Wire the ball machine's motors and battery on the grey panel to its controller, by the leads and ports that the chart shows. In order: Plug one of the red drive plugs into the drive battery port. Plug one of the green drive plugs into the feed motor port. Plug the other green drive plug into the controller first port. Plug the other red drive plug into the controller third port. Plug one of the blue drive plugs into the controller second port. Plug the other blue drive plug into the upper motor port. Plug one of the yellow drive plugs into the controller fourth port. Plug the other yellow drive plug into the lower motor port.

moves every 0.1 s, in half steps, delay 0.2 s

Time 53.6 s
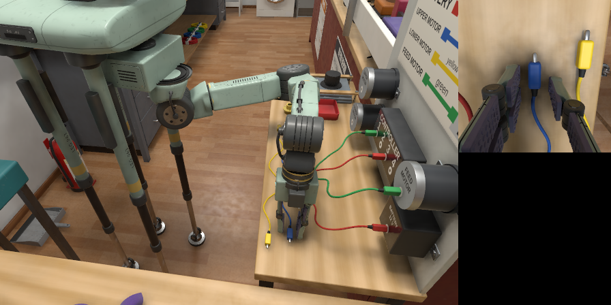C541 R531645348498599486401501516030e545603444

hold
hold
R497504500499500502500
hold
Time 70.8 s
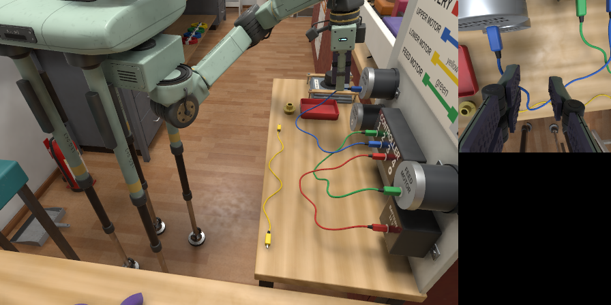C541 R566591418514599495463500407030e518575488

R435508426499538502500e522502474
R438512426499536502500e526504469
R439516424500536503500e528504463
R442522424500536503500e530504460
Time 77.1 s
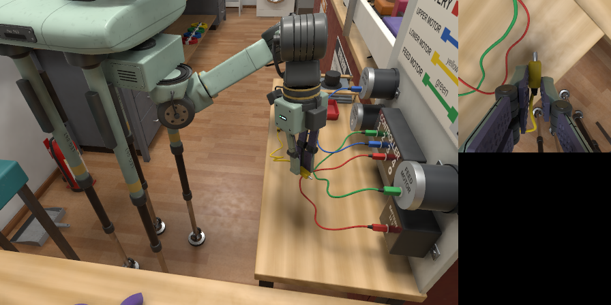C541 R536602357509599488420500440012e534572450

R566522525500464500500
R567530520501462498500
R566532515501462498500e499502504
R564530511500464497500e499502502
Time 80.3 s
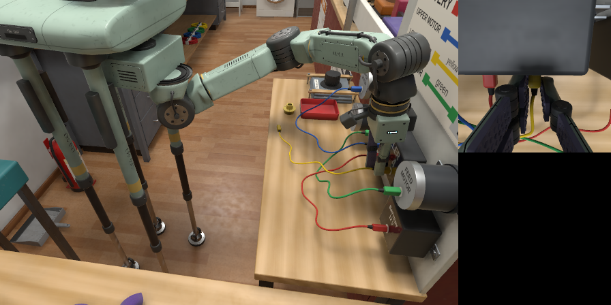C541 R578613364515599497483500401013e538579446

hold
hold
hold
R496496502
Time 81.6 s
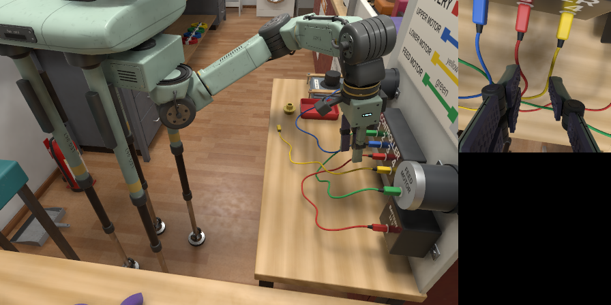C541 R563607374515599501508500400030e531571459

R441500558500462503500e487512550
R444502561500462503500
R448504563500462503500
R449506564502462501500
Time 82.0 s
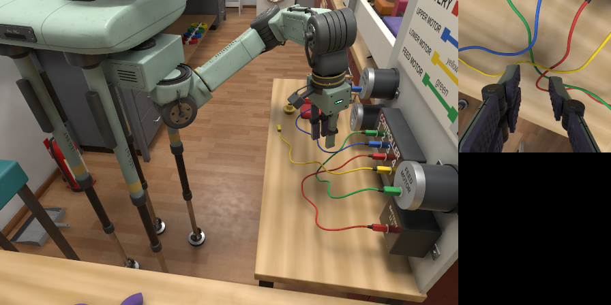C541 R549607388514599505538499408030e527571471

R452508567502462501500
R456510569500462503500
R462512571500462503500
R465514574500462503500
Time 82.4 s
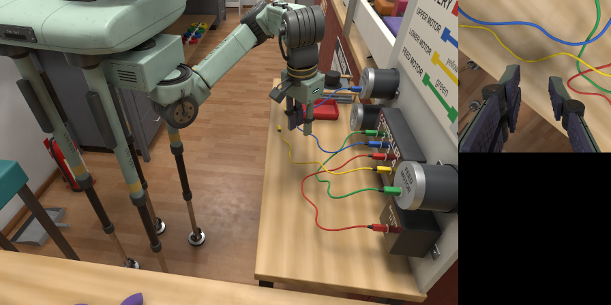C541 R538609402512599509562499422030e518570483

R470516573499462502500e444504561
R478520576500462500500e446512559
R484522578502462501500e454528558
R492526577500462503500
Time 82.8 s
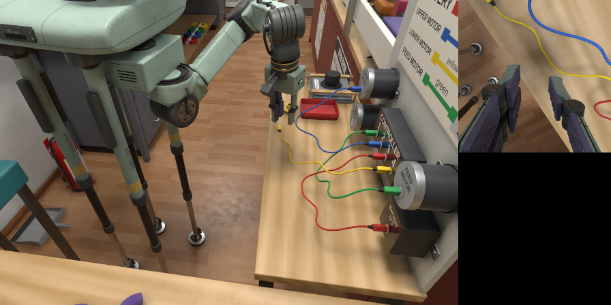C541 R532612418509599511582499442030e507572497

R502530574500462503500
R510532573502462501500
R518538569502462501500
R526542559500462500500
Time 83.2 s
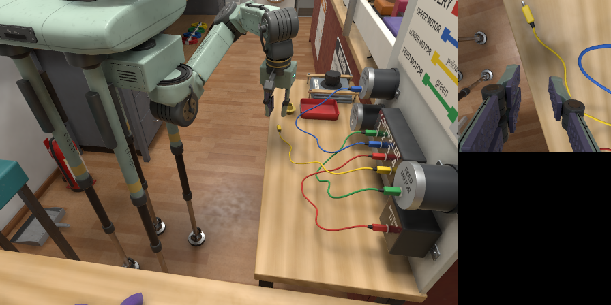C541 R532618432505599513593500464030e497578508

R525544546501464498500
R522542531501466498500
R514536518500472500500
R507524508500484500500
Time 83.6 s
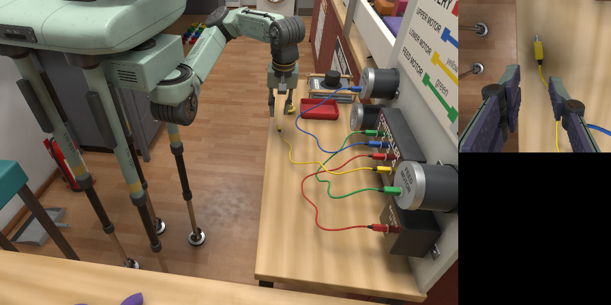C541 R537627444501599514600500491030e491582513

R502512501
R500504500
hold
hold
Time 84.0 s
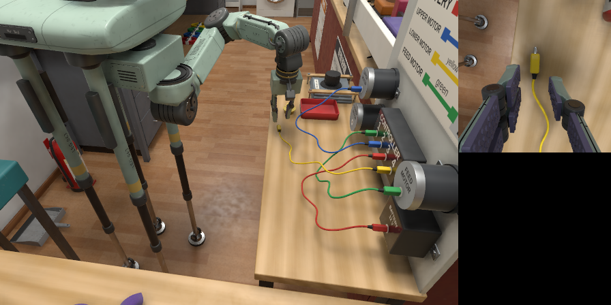C541 R538631446500599514600500501030e491583513

R500516500
R500532500500502500500
R502544501500504500500
R500546500500506500500
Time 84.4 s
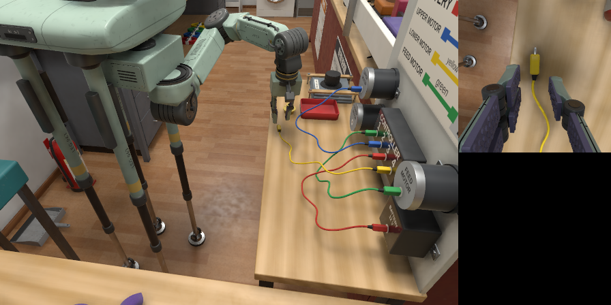C541 R538636446500599514600500500030e491585514

R500542500
R500534500e500508503
R500522500
R500514500
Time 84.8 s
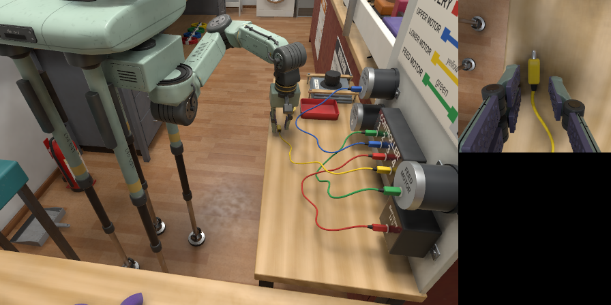C541 R538644446500599514600500498030e492589515

hold
R500504500
R500504500501500498470
hold
hold
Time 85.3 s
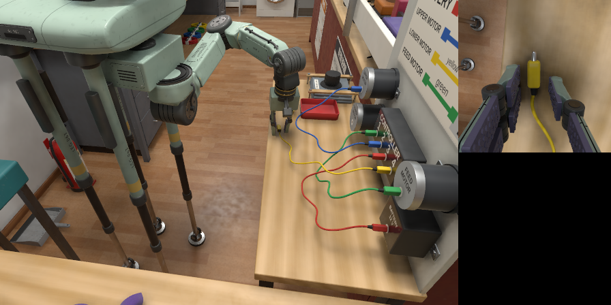C541 R538645446500599514600500498030e492589515

hold
hold
hold
hold
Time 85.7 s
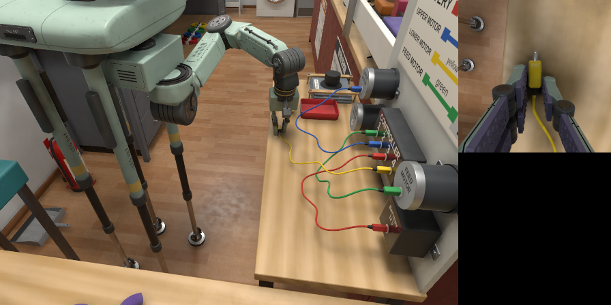C541 R538645446500599514600500498013e492589515

hold
hold
hold
R502500501
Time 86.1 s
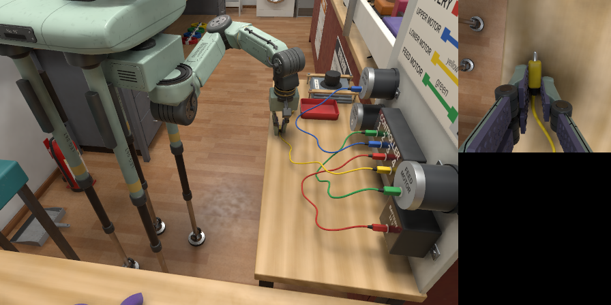C541 R538645446500599514600500498012e492589515

R502494501
R503486500501504498500
R503476500500512497500
R507472500499522492500
R512470501498530489500
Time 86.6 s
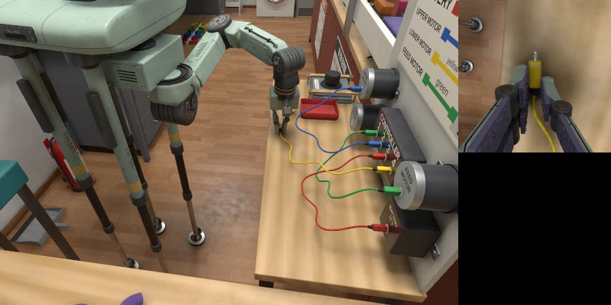C541 R539642446503599514600498492012e492588515

R518472499498534489500
R521474498497534488500
R524478498497534488500
R527480498497534488500
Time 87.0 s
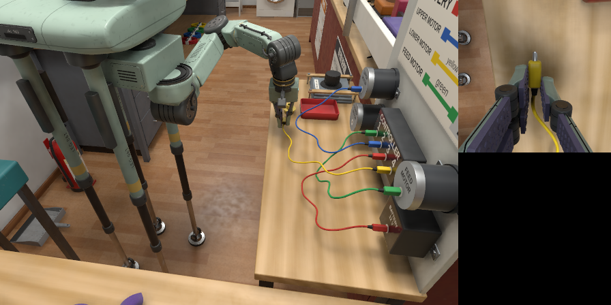C541 R542636446514599510595490471012e490591517

R531484496496534489500
R532488497494534488500e494528508
R532490497493534490500e493530510
R534490495493534490500
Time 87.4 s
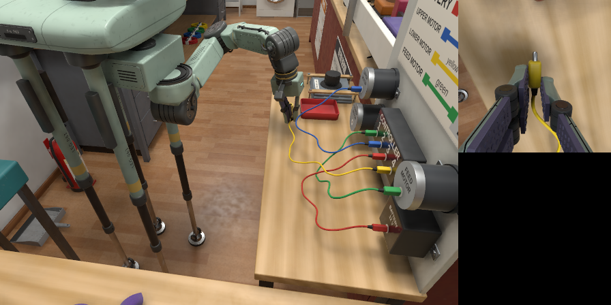C541 R548633445524597502583481448012e489596518

R535492494491534488500
R533494492491534488500
R532494491492534491500
R531492488490534493500
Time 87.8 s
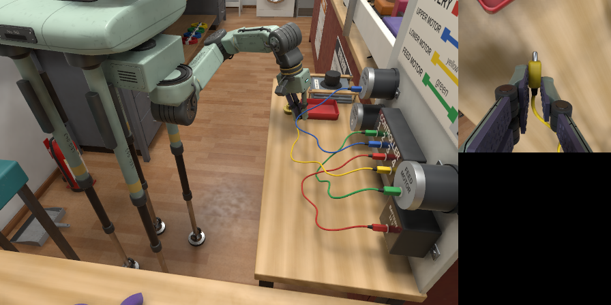C541 R556631443530594488563470429012e489604520

R530492487490534493500
R530492487489534492500e508534499
R529492484488534493500e514530498
R528490483489534494500
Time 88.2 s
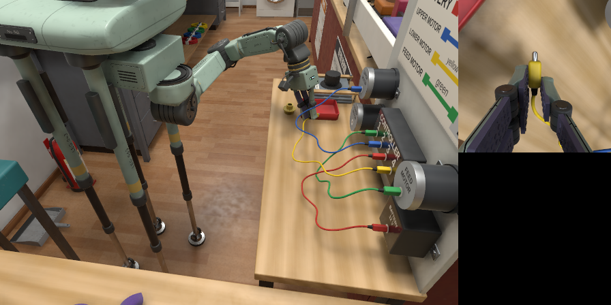C541 R563629441530591473542461418012e492612519

R528492483489534494500
R528494483488532496500
R528494483488532496500
R529494482487534498500
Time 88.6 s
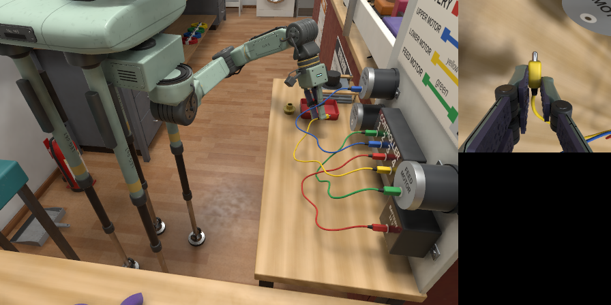C541 R568627437525588460522454414012e497619517

R528496483487534498500
R525498484488534499500e534516478
R522500484488532499500e530512480
R517500488490528500500
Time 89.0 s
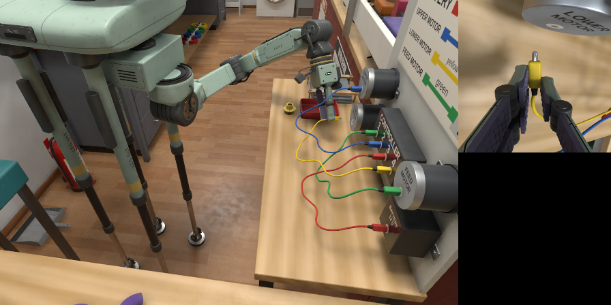C541 R574626434514583446499446416012e504624512

R512500491493518500500
R508500496496510499500
hold
hold
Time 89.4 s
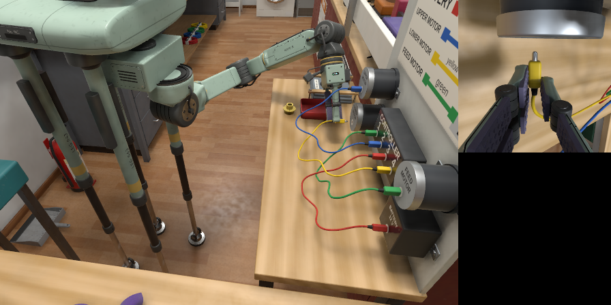C541 R577627432505580440486441420012e508625509

hold
R506500499
R512502497
R515502496
R514500498
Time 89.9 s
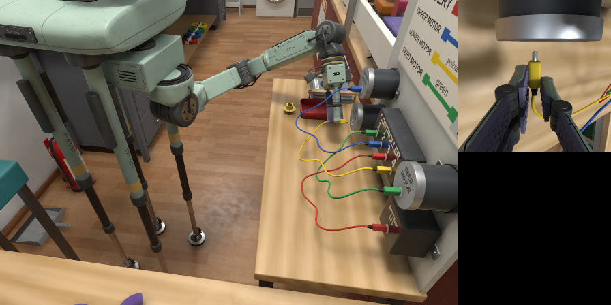C541 R578627431505580440486441420012e509625508

R515498496
R518500496
R520500497
R521500496
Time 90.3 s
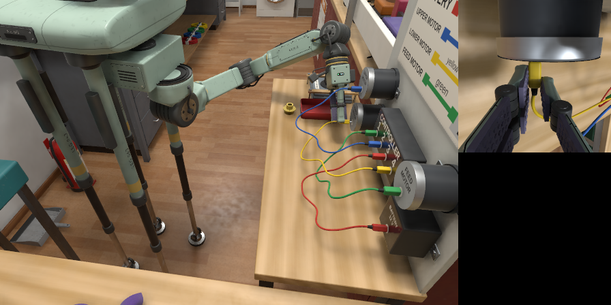C541 R581627431504580440486441420012e512624507

hold
hold
R504502498500498497500
R498502499
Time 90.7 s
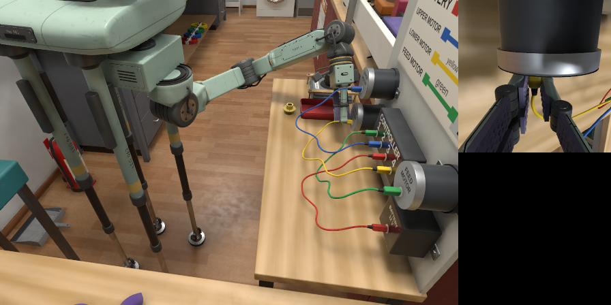C541 R582627431504580440487441420012e513624506

R496502499
hold
hold
R498500499499500502518
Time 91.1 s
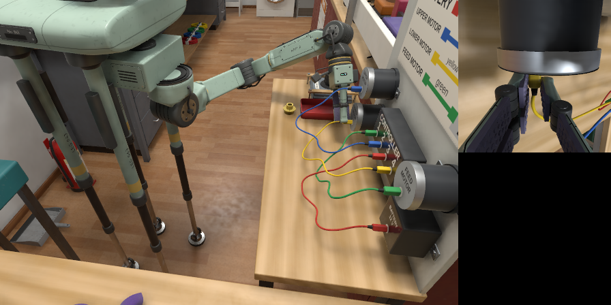C541 R582627431506580440487441420012e512625506

hold
hold
hold
hold
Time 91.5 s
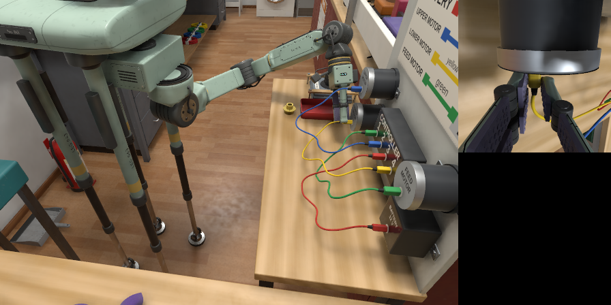C541 R582627431505580440487441420019e512625506

hold
R496496505
R494488511503500500500
R488472523508500496500e489472512
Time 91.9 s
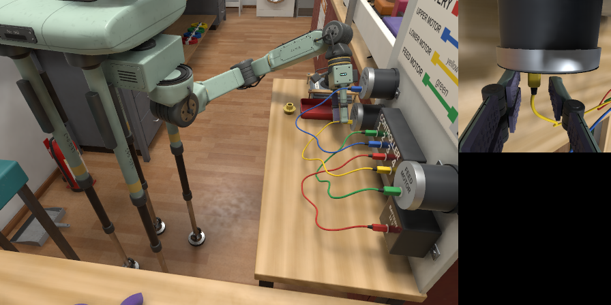C541 R581626431505580440487441420030e512625507

R480454537515498494500e481452518
R472438551520498493500e477438520
R467428558522498494500e469430522
R458424559523498492540e447402528
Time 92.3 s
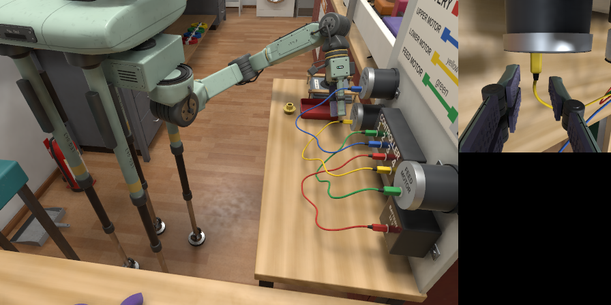C541 R577618438509585448486449415030e508616510

R446428549523498492540e431398528
R435436536522498491540e426406522
R425442526523498490540e421410516
R430448523524498491539e434430508
